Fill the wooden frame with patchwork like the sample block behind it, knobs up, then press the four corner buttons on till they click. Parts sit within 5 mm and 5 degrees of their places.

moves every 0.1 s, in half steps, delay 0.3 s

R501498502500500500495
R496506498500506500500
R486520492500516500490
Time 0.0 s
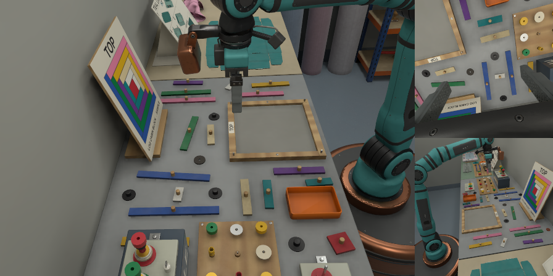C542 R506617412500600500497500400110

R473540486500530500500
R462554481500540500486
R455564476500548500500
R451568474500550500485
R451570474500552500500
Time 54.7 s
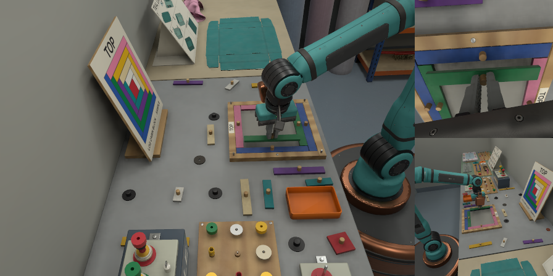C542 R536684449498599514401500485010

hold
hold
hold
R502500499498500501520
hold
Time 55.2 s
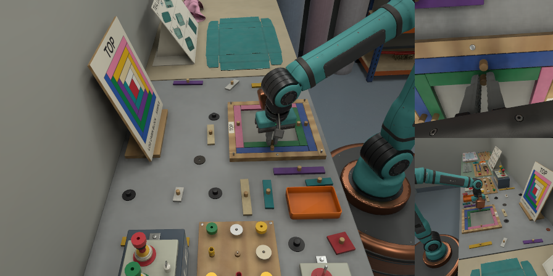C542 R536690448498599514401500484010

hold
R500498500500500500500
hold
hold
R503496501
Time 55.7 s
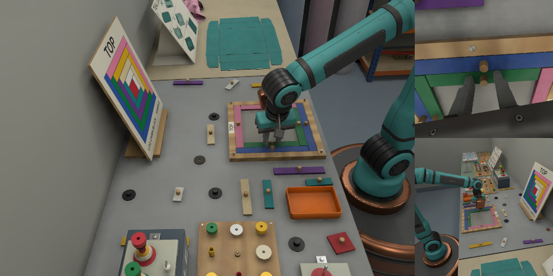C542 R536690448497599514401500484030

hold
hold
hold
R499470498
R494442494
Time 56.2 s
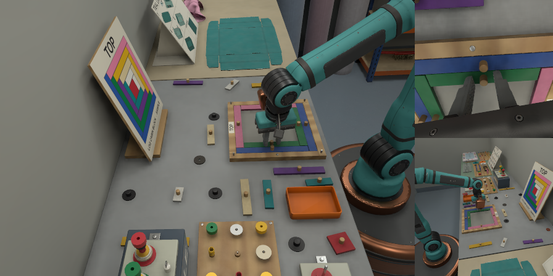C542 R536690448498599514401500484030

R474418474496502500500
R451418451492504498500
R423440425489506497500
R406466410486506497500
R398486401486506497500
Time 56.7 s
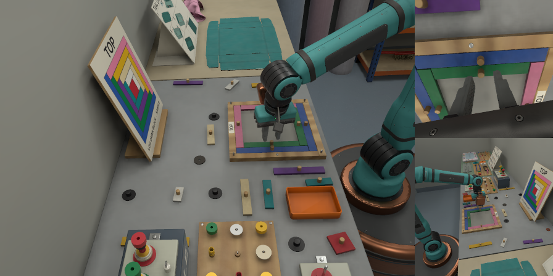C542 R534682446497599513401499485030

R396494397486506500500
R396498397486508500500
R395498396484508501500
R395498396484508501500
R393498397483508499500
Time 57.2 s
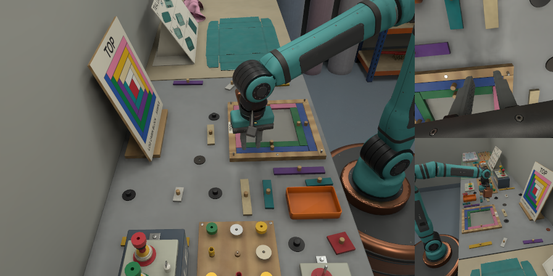C542 R515676429500600505401500489030

R393498397483508499500
R393498397484506501500
R393498397484506501500
R393498397484506501500
R395498398484508501500
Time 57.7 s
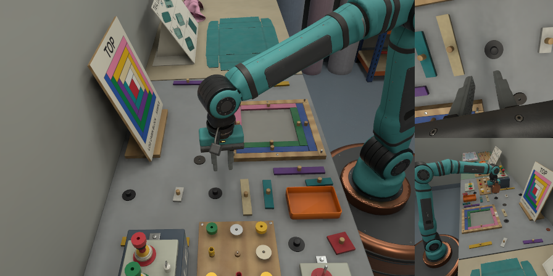C542 R494676408501600495400500494030

R395498398484508501500
R395498398484508501500
R393498397484508501500
R395504398484508501500
R399512402484506501500
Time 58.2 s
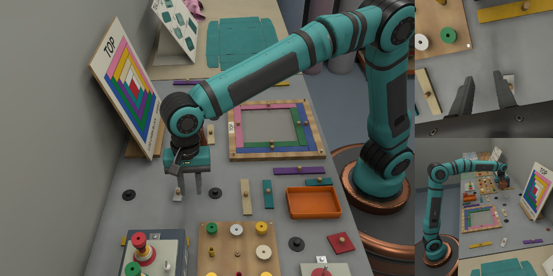C542 R473676388500599485400500499030

R422534424487506501500
R447552448
R474546474
R489528490
hold
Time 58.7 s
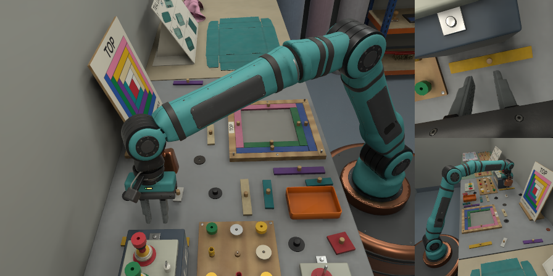C542 R453680370500597476400500504030

hold
hold
hold
hold
hold
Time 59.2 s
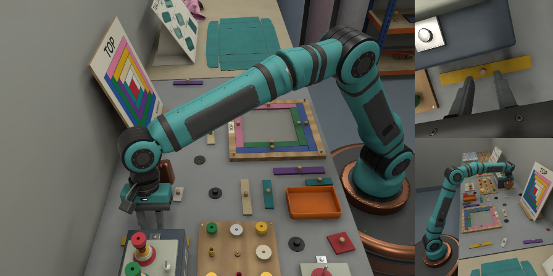C542 R451685367499597475400500504030

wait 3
R503508498
R504522495
R505532492
R502532492
R503524493
R502516496
hold
hold
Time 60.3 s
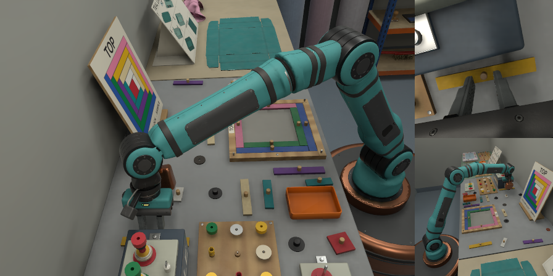C542 R451689366499597475400500504030

hold
R501498502500500500470
hold
hold
hold
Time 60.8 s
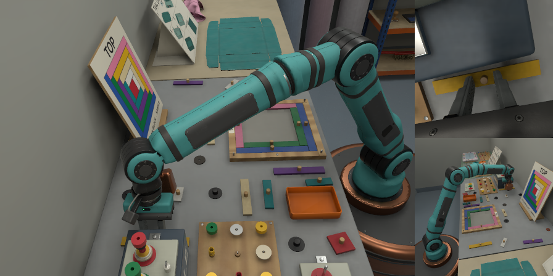C542 R451691366499597475400500504030

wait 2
R504464502
R508432509498496501500
R521402530498488501500
R536396558500476500500
R552418588500464500500
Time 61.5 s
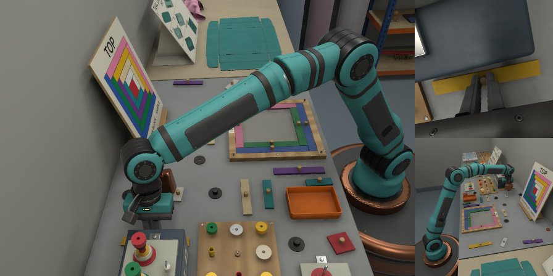C542 R451691366499597475400500504010

R566446610500456500500
R573474622500450500500
R578490626500448500500
R579496627502446499500
R580498629502446499500
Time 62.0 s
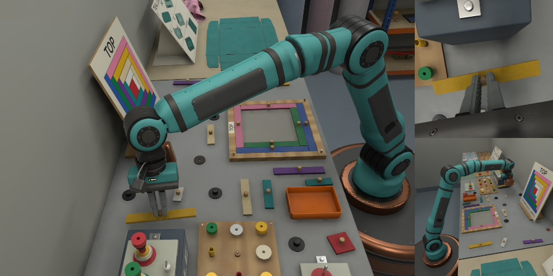C542 R458675377503597474401500488010

R580496629502446499500
R580496629500446500500
R580496629500446500500
R579496627500446500500
R579496627502446499500
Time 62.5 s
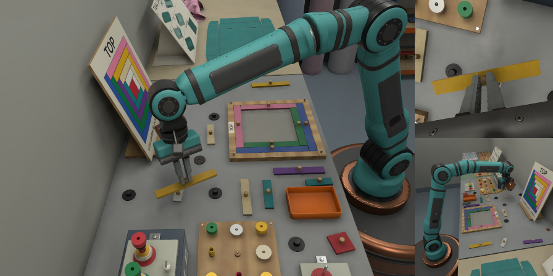C542 R473674401512597477411500454010

R577496628502448499500
R577496628502448499500
R579498627502446499500
R580498629502446499500
R579498627501446502500
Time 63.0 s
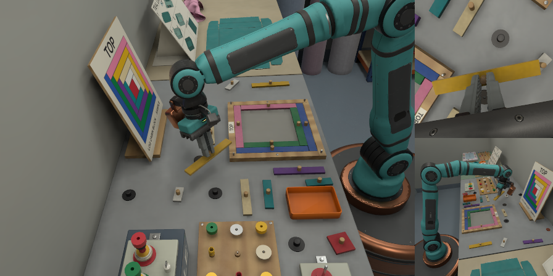C542 R488674425519597482434500425010

R577498628501446502500
R577498628501446502500
R579500627502446499500
R576510622502448499500
R562532600502458499500
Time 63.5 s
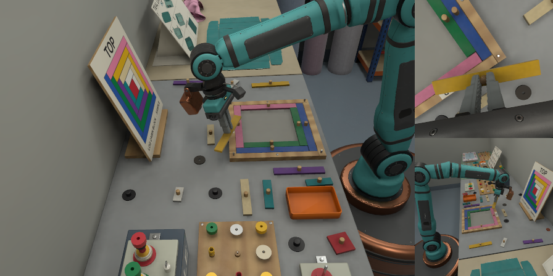C542 R503674450524597490464499407010

R544552571502470499500
R524550539
hold
R504512507501498502500
hold
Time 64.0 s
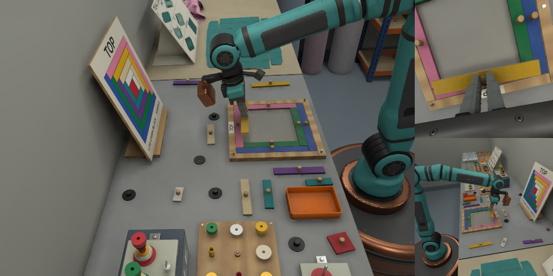C542 R517678472526597498495499400010

R503498501
hold
hold
hold
R501498497
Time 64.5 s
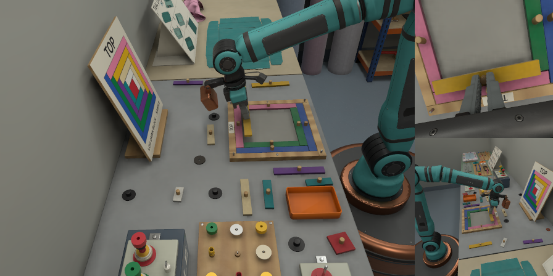C542 R518682474526597500498500400010

hold
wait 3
R502520499
R501542497
R496548498
R494536499
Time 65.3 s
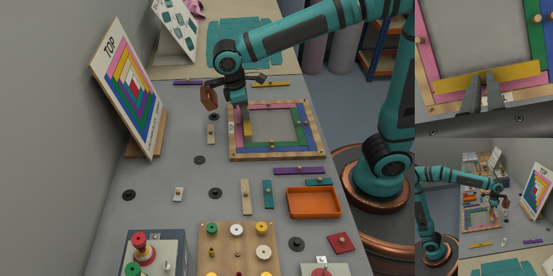C542 R518682474526597500498500400010

hold
hold
R500500500
hold
hold
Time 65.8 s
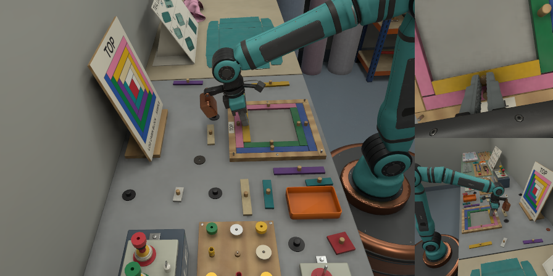C542 R517689474526597500498500400010

R500500500500500500520
hold
hold
hold
hold
hold
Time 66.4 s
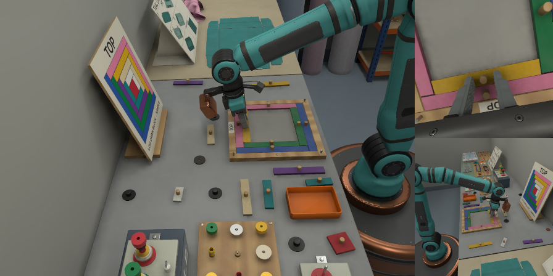C542 R517690474526597500498500400030

R504466502
R506438510501506502500
R519426538500518504500
R535438568501532509500
R544460593500542512500
R551478605503546512500
R552490611503548512500
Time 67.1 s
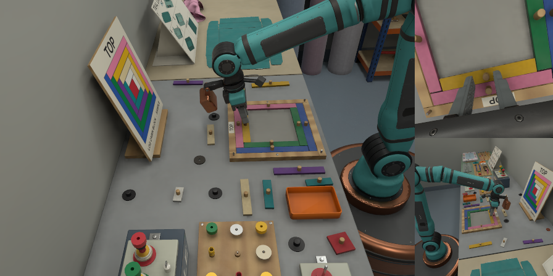C542 R518683475525597499496500400030

R555498612505550511500
R554498613506552513500
R554500613507552512500
R552498611507550512500
R552498611509550511500
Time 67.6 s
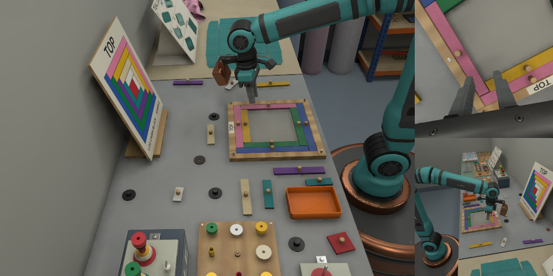C542 R527678494516598494466500406030

R554498613511550510500
R555498612511550510500
R555500612511550510500
R553506608510550508500
R544526590510542505500
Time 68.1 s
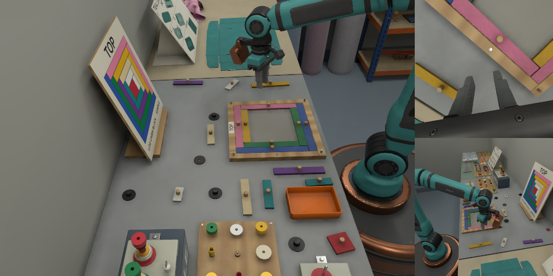C542 R536678514507600493439499421030

R532546567509530504500
R520546539506518501500
hold
hold
hold
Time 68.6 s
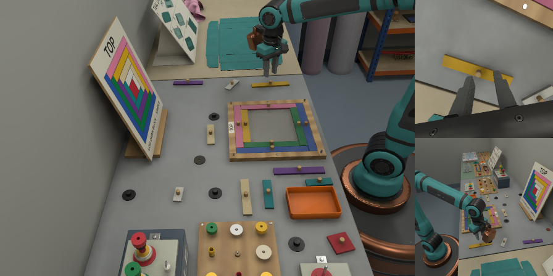C542 R546681535500600499416499446030

hold
R499512498
R499526498
R499536498
R502534499
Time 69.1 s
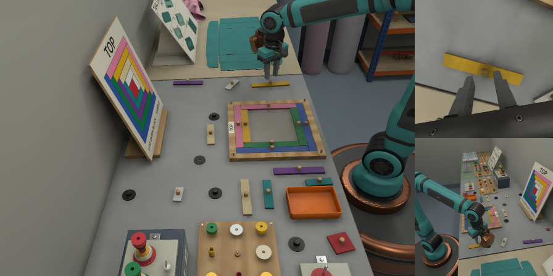C542 R547685538500600500414500449030

R502526499
R502516499
R502510499
hold
R502500499
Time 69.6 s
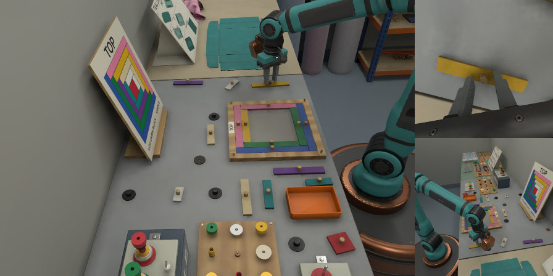C542 R547691538500600500414500449030

R502498499500500500470
hold
hold
hold
hold
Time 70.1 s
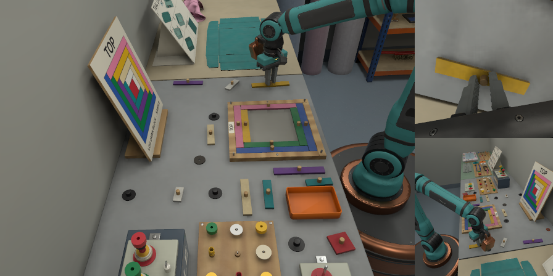C542 R547692538500600500414500449011

hold
R501468497
R501440490
R497416464
R493412432
R486434398500502500500
R483460374
R480482362
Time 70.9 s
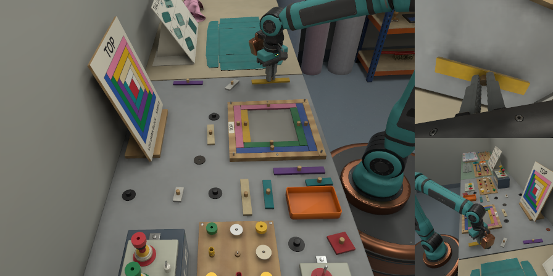C542 R547686537500600500414500449010

R479494356498502501500
R480498355
R481504359498504501500
R486522382
R487538411
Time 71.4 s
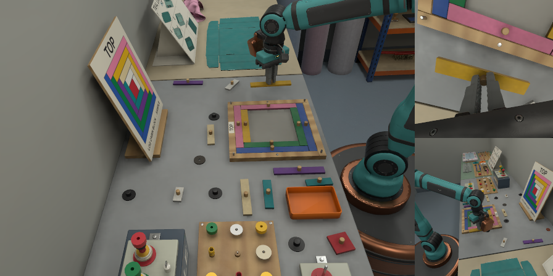C542 R543678514500600501413501450010

R493538448
hold
hold
hold
hold
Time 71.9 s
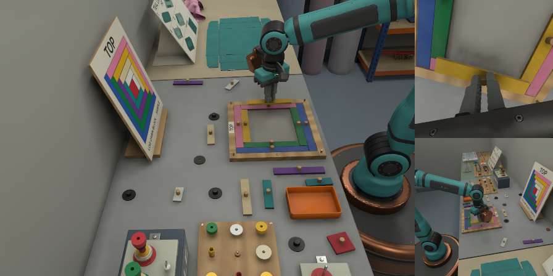C542 R540682493500600500412500452010

R502522499
R500542500
R501546502
R500536504
R503518505
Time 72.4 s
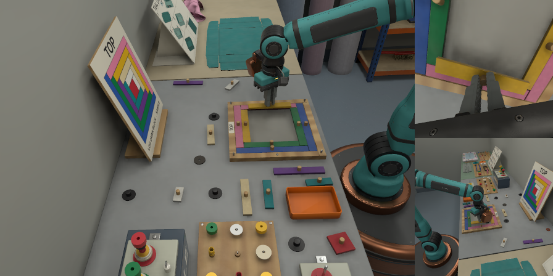C542 R540685492500600500412500452010

hold
hold
hold
R503500501500500500520
hold
hold
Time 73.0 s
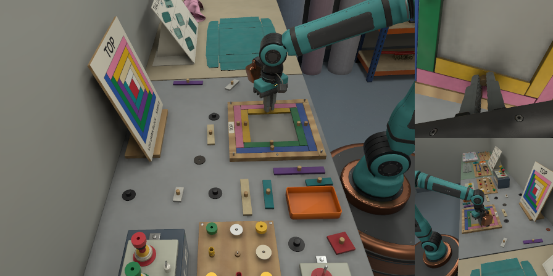C542 R539690492500600500412500452010

hold
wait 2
R501468497
R503440489500502500500
R509424457501506502500
R518430418501512502500
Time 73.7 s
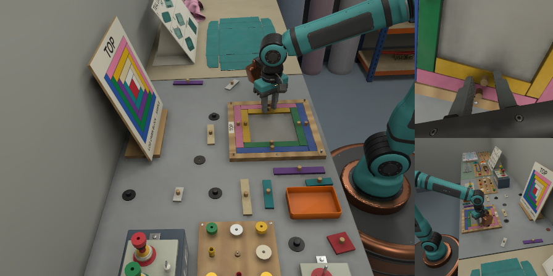C542 R540691492500600500412500452030

R523452385500516500500
R527474365500518500500
R528490355499520498500
R530498352499520498500
R529498350497520499500
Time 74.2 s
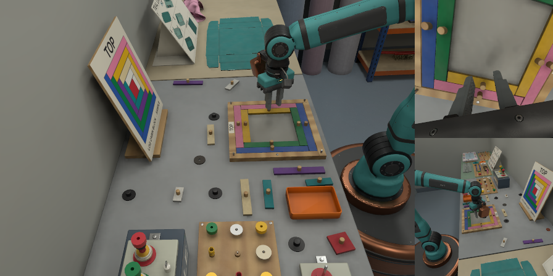C542 R542679480499600501410500457030

R530498352498520501500
R530498352498520501500
R530500352498520501500
R529502350497520499500
R528508355497520499500
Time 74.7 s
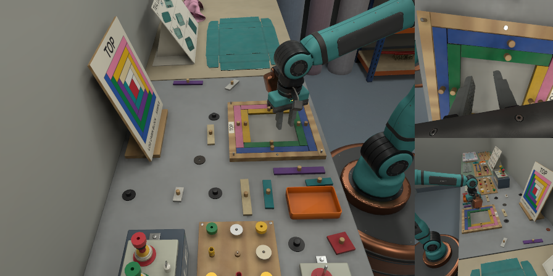C542 R547678452500600501405500470030

R523528382497516499500
R517546414497512499500
R512546450
hold
hold
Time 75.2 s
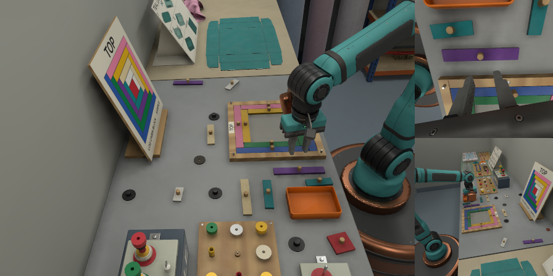C542 R551680425500600501402500482030

hold
R503500501500500500500
hold
hold
R501510502
R502524503
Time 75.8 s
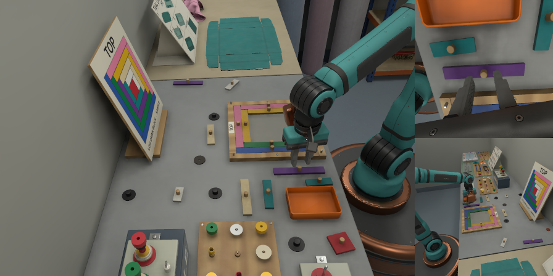C542 R552685421500600500401500484030

R502534503
R502534503
R501524502
R501516502
hold
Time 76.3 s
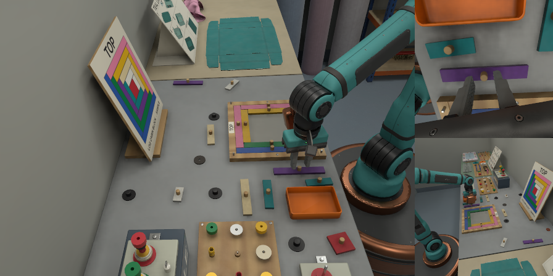C542 R552689421500600500401500484030

hold
hold
R502498499500500500470
hold
hold
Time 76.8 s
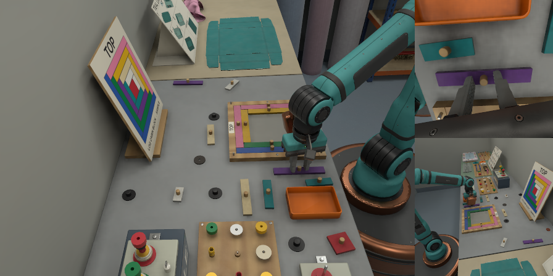C542 R552692421500600500401500484030

R501498502
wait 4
R503500501
hold
hold
R502470503
R503440505500498500500
R503414517500486500500
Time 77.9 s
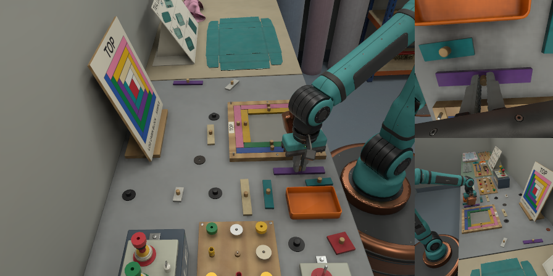C542 R552692421500600500401500484010

R505412530500474500500
R503434543500460500500
R503462550500454500500
R503484554500450500500
R503494554500450500500
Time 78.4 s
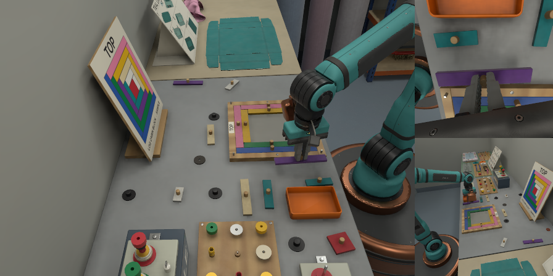C542 R553681424500600500403500477010

R504498556501450502500
R504496556501450502500
R504498556501450502500
R504498556500448500500
R504498556500448500500
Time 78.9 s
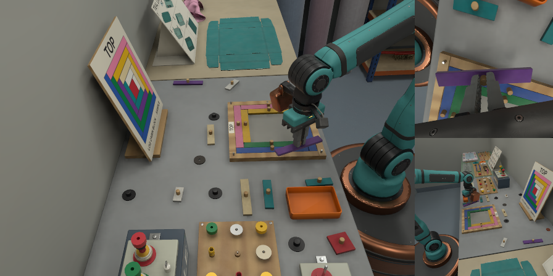C542 R553678434500600500416500446010

R504498556500448500500
R504498556501450502500
R503498554501450502500
R503498554501450502500
R503498554502450499500
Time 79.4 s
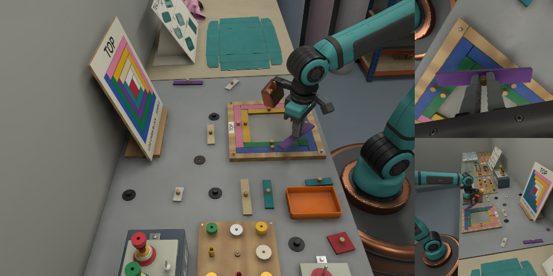C542 R554678445500600500440500420010

R503498554502448499500
R504498556502448499500
R504498556500448500500
R504498556500450500500
R503498554500450500500
